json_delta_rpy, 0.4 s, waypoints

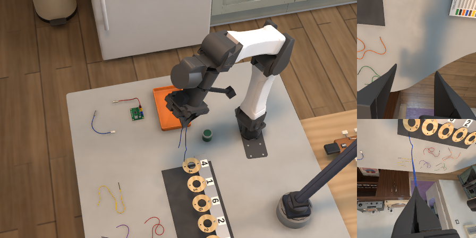R 302 -163 300, 47 26 -84, -49 87 -1, 0. L 396 296 108, 0 -1 -100, 4 100 -1, 75. Camera 436 586 1438, -9 -56 -83, -99 15 0

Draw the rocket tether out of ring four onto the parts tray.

{"right": {"position": {"x": 0.2, "y": 0.1, "z": -0.2}}}
